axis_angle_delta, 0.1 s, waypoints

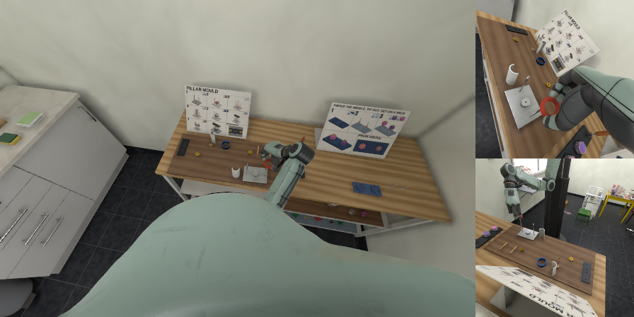R 504 -254 180, 0 0 -100, 96 29 0, 47, tips 19 19 149, 31 85 150, 8 85 150, -13 50 71. Camera 97 -13 943, 51 -10 -86, -19 -98 0

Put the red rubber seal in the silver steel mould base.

position: 0.3 1.3 -0.1; rotation: 0.58 -0.75 -0.31 1.0; gripper: 3.3; thumb: 0.1 0.8 -0.1; index: 0.0 -0.3 -0.1; middle: 0.0 -0.2 -0.1; ring: 0.0 0.0 0.1
